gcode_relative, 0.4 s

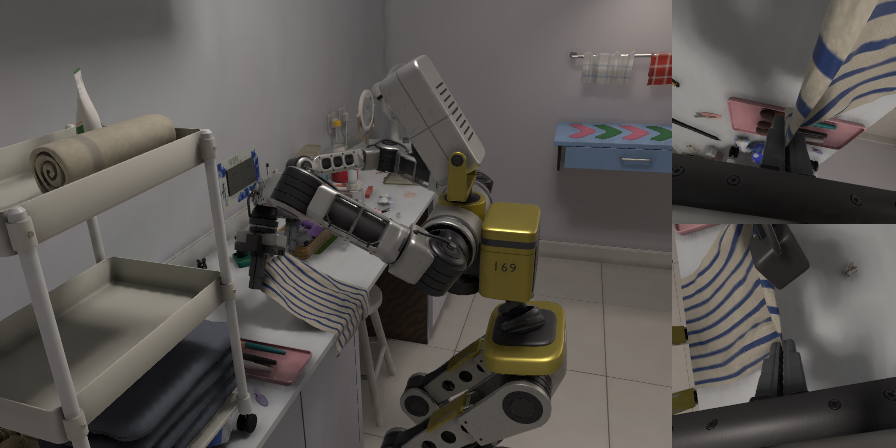R 485 -22 877, 0 48 -88, 100 -1 0, 2. L 485 169 864, 0 48 -88, -100 1 0, 2. Base. Camera -159 1219 1492, 35 -86 -37, -93 -36 -6

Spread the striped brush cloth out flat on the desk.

T1 G91 G1 X33.5 Y0.2 Z-32.4 A0.0 B0.0 C0.0 S0.0
T2 G91 G1 X34.4 Y-0.2 Z-28.9 A0.0 B0.0 C0.0 S0.1
